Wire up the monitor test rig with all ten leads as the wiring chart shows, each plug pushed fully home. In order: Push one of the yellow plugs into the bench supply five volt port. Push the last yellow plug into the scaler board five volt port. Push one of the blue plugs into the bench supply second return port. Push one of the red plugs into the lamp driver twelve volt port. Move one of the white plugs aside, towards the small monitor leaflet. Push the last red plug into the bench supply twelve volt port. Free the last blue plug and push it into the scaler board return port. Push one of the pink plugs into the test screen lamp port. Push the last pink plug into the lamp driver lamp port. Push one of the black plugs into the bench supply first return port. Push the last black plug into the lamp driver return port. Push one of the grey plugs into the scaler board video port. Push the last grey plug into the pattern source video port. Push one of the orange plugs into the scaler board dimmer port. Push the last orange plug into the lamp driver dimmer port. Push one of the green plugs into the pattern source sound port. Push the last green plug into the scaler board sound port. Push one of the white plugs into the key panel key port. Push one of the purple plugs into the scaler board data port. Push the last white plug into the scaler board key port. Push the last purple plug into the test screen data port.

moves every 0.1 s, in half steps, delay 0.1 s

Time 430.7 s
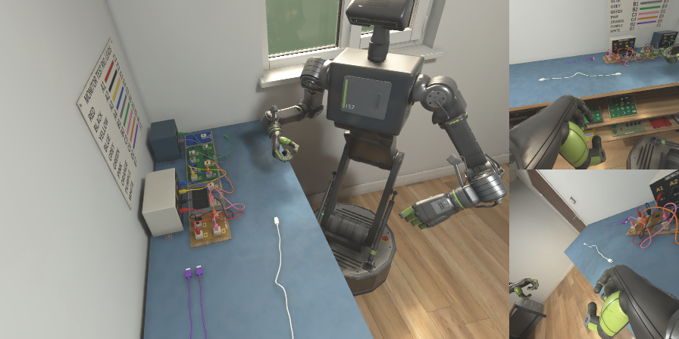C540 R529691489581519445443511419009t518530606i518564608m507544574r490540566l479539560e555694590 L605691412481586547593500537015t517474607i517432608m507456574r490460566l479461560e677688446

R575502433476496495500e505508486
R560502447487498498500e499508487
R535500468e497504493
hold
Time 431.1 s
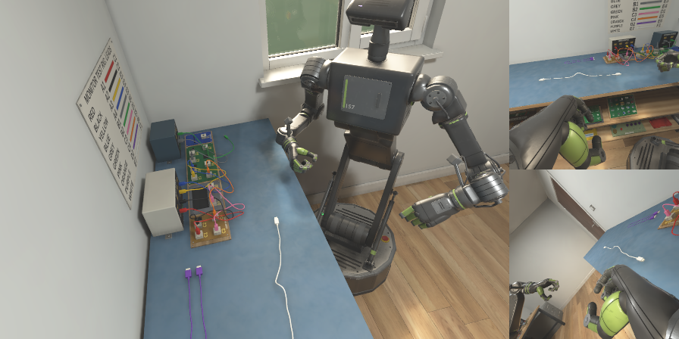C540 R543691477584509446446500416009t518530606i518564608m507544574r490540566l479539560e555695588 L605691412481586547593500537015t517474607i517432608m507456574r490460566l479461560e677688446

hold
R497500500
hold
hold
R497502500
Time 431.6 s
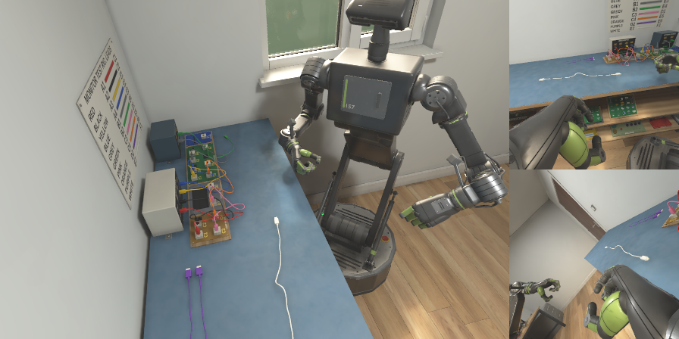C540 R545691475583509446445500416009t518530606i518564608m507544574r490540566l479539560e555695588 L605691412481586547593500537015t517474607i517432608m507456574r490460566l479461560e677688446

R494504501
hold
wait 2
B500500499
B500500496
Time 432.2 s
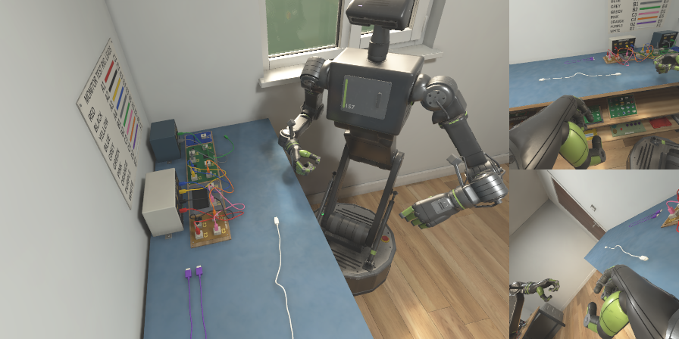C540 R544692475583509446445500416009t518530606i518564608m507544574r490540566l479539560e555695588 L605691412481586547593500537015t517474607i517432608m507456574r490460566l479461560e677688446

B500500490
B500500483
B500500476
B500500470
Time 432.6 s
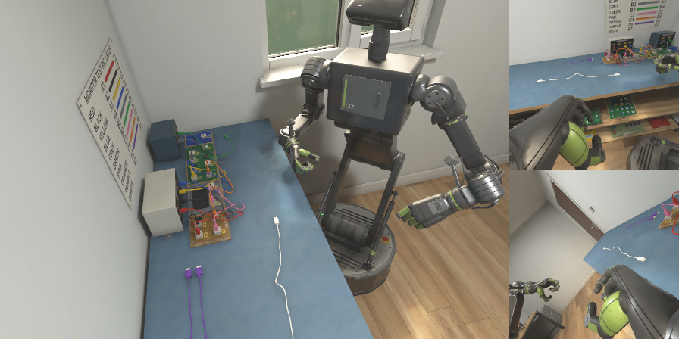C540 R543692477582509443443500418009t518530606i518564608m507544574r490540566l479539560e557695589 L602691412483586547594500535015t517474607i517432608m507456574r490460566l479461560e675688444

B499500464
B499500458
B500500453
B500500447
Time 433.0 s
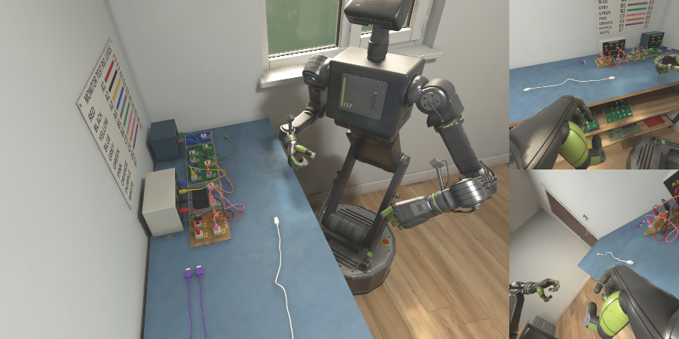C540 R538692485574509434433500425009t518530606i518564608m507544574r490540566l479539560e567695594 L588691413488586549597500523015t517474607i517432608m507456574r490460566l479461560e663688434

B500500442
B499500438
B499500434
B499500430
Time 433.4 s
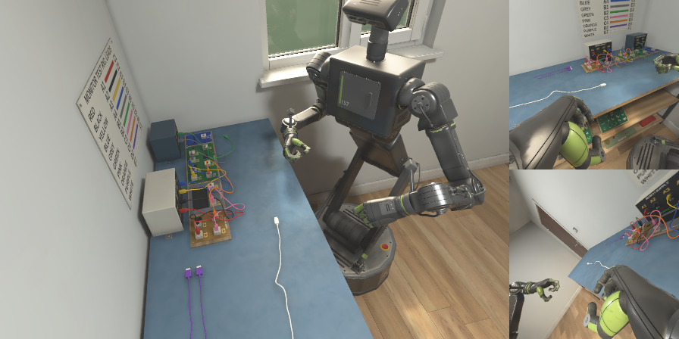C540 R532692496561509422421500438009t518530606i518564608m507544574r490540566l479539560e581695599 L569691416497586550600500505015t517474607i517432608m507456574r490460566l479461560e646688424

B500500426
B500500423
B500500420
B499500418
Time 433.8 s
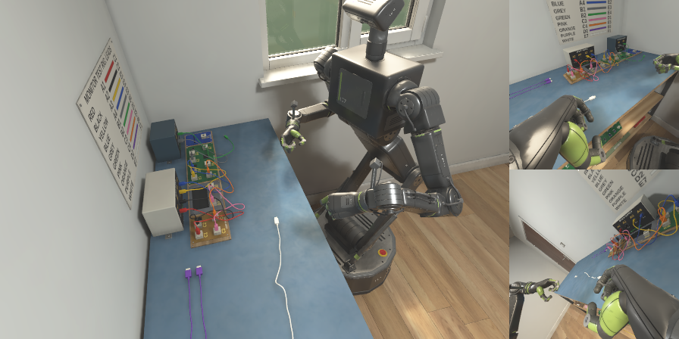C540 R529692510545509411411500455009t518530606i518564608m507544574r490540566l479539560e594695602 L549691425507586550599500486015t517474607i517432608m507456574r490460566l479461560e629688418

B499500416
B499500415
B499500414
B499500414
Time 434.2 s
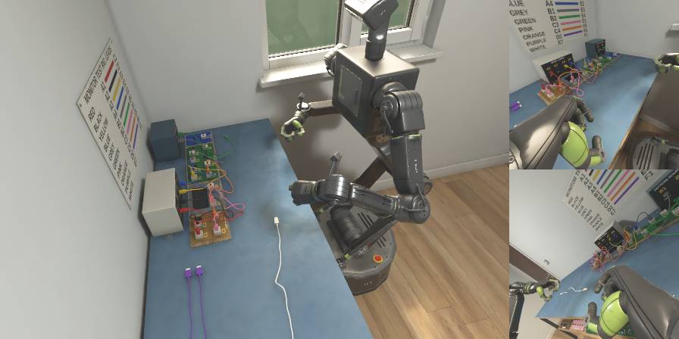C540 R528692531518509402402500482009t518530606i518564608m507544574r490540566l479539560e619695600 L524691443521586546591500459015t517474607i517432608m507456574r490460566l479461560e595688414

B500500414
B500500415
B499500416
B499500418
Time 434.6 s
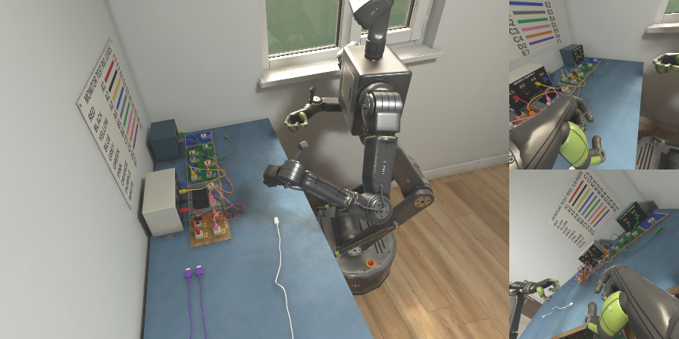C540 R533692549493509401400500507009t518530606i518564608m507544574r490540566l479539560e638695593 L506691465532586539578500437015t517474607i517432608m507456574r490460566l479461560e568688419

B500500420
B500500423
B499500425
B499500429
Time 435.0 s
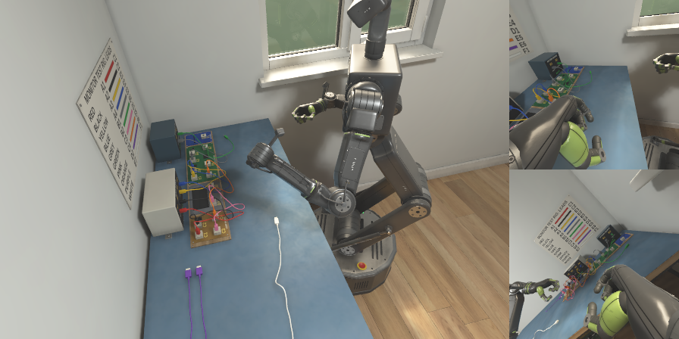C540 R541692564469509405405500531009t518530606i518564608m507544574r490540566l479539560e654695582 L496691489540586530560500420015t517474607i517432608m507456574r490460566l479461560e545688430

B500500433
B500499437
B499499441
B499500446
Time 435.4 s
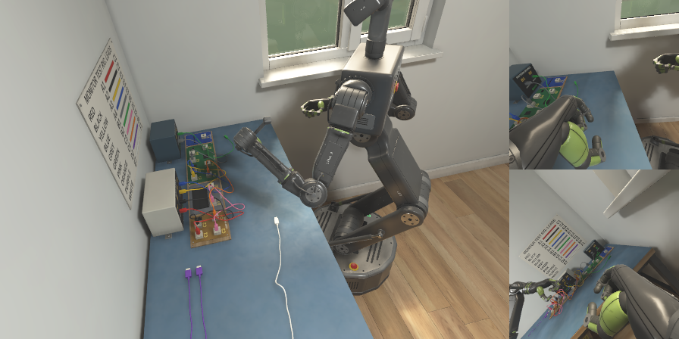C540 R549692574453509412412500547009t518530606i518564608m507544574r490540566l479539560e662695573 L492691508545586523545500411015t517474607i517432608m507456574r490460566l479461560e532688439

B500500452
B500500457
B500500463
B500500469
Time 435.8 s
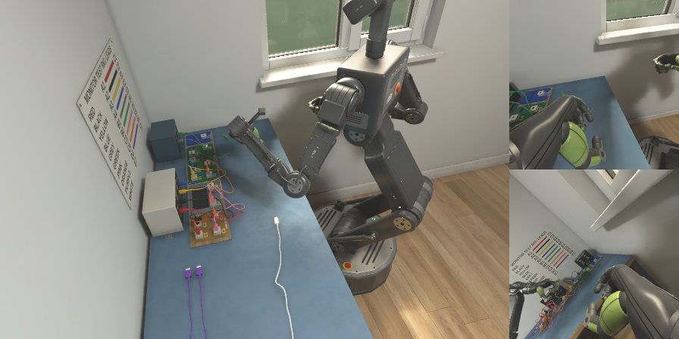C540 R559692582439509421421500561009t518530606i518564608m507544574r490540566l479539560e670695562 L491691526548586515530500405015t517474607i517432608m507456574r490460566l479461560e518688453

B500500475
B499500481
B499500488
B500500494
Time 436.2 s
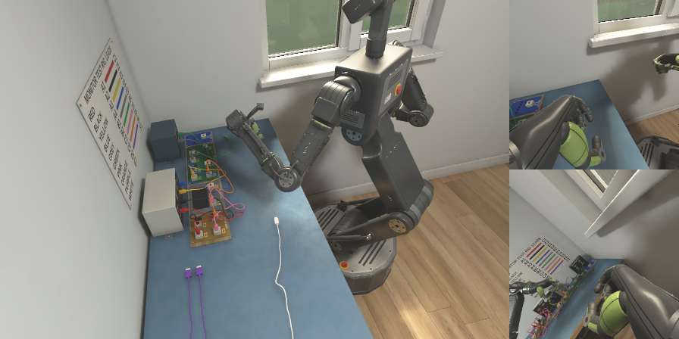C540 R563692585434509425425500566009t518530606i518564608m507544574r490540566l479539560e673695558 L491691534549586512524500403015t517474607i517432608m507456574r490460566l479461560e515688458

hold
hold
hold
hold
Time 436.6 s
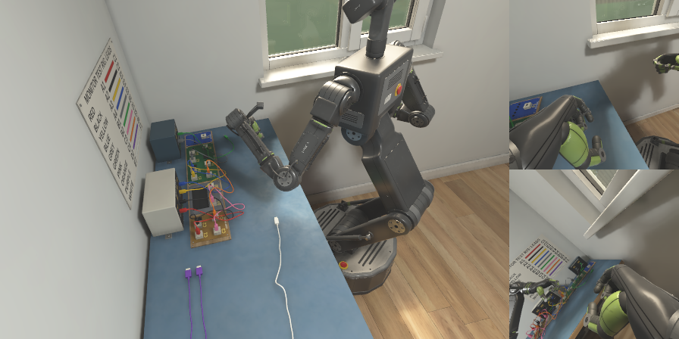C540 R563692585434509426425500567009t518530606i518564608m507544574r490540566l479539560e673695557 L491691535549586511523500403015t517474607i517432608m507456574r490460566l479461560e514688458

L483506517493490500500t500497500i500503500
L464516533485476497500t500497499i500503499l500500499
L450522546476462495500t501490496i502510496m500500498r500500498l500499498
L446524548470450498500t500498499i500503499m500501500r500500499l501500500
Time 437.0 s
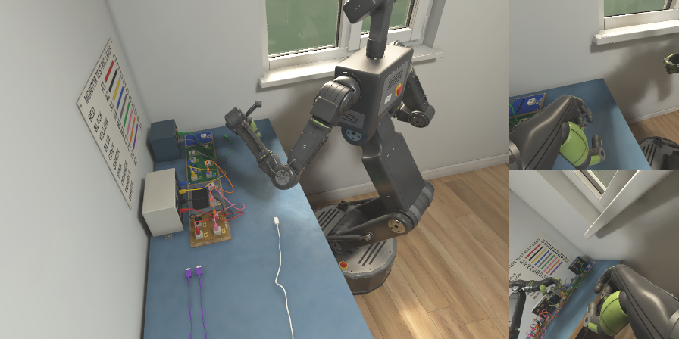C540 R564692585434509426425500567009t518530606i518564608m507544574r490540566l479539560e673695557 L488693538549586511531494405012t517472606i517434608m507456574r490460566l478461560e512687460

L448522546469442502500t501492497i502508497m500500498r500500498l501500499
L452520544470438504500t500503501i500500501m500500501r500500501l500500501e479500547
L456518542475436507500t500503502i499497502l500500501e487506550
L459518540479434512500
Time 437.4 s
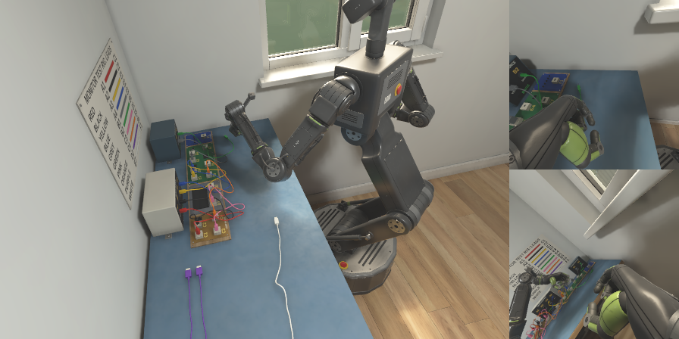C540 R563692585434509426425500567009t518530606i518564608m507544574r490540566l479539560e673695557 L475699549544589511569474433003t518467604i519441606m507456573r490460565l479461559e505686472

L462518537486434517500
L464518533493434520500
L467518533499434522500
L467518533505434523500
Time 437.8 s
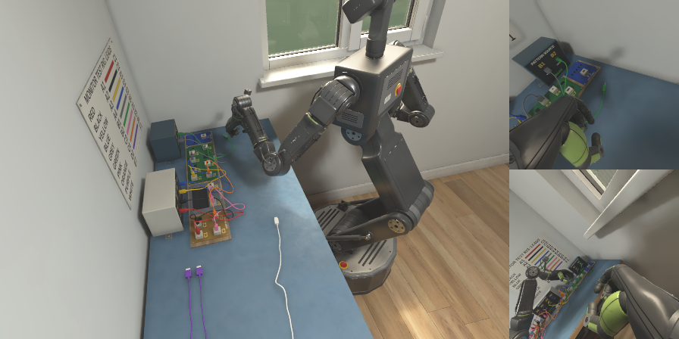C540 R563692585434509426425500567009t518530606i518564608m507544574r490540566l479539560e673695557 L467703556529594519593478470008t518470606i518437608m507456574r490460566l479461560e505688479

L467522533513436524500
L467526533517438524500
L467530533523442523500
L466534535527446521500
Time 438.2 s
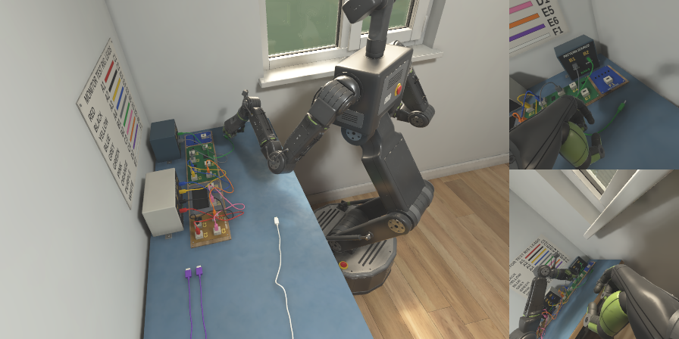C540 R563692585434509426425500567009t518530606i518564608m507544574r490540566l479539560e673695557 L458707563500594534599494515008t518470606i518437608m507456574r490460566l479461560e512694488

L465538532523458516500
L469536530519470511500
L480522518
L493506507505494503500
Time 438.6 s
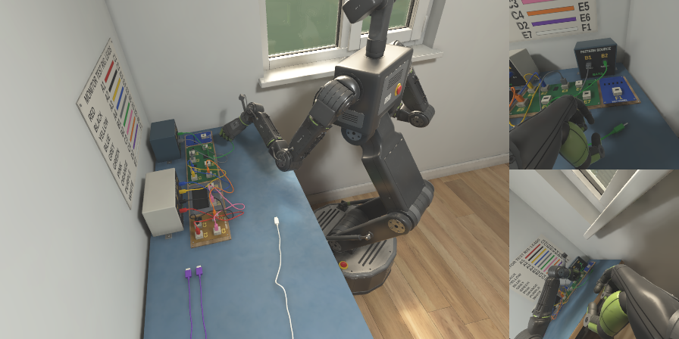C540 R563692585434509426425500567009t518530606i518564608m507544574r490540566l479539560e673695558 L450715571477586546589500545008t518470606i518437608m507456574r490460566l479461560e519698497

hold
L503500500500500500500
L500500503
L492508521500494500500
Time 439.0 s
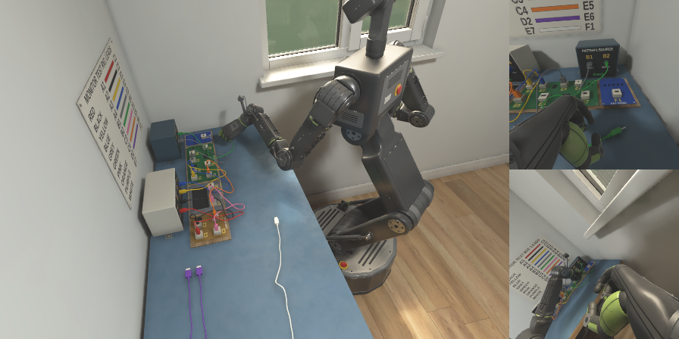C540 R563692585434509426425500567009t518530606i518564608m507544574r490540566l479539560e673695558 L449716572475585547588500547008t518470606i518437608m507456574r490460566l479461560e519698498

L483518542500488500500e489486546
L480532549500486500500e478476548
L482540543500484500500e474474540
L488534524e479482522
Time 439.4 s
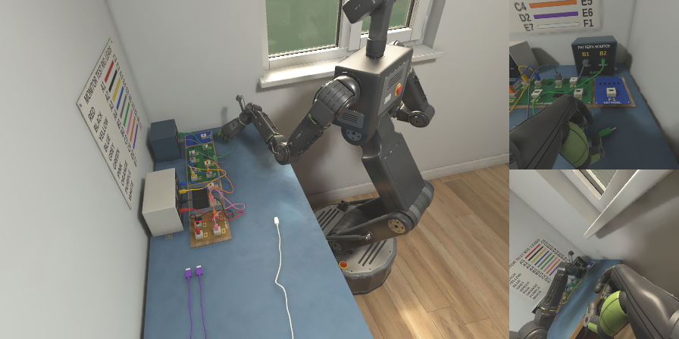C540 R563692585434509426425500567009t518530606i518564608m507544574r490540566l479539560e673695557 L445721580471585545584500554008t518470606i518437608m507456574r490460566l479461560e516694508

L495522507e488492504
L500512497e495496497
L502506497e500500497
L501504498500500500500
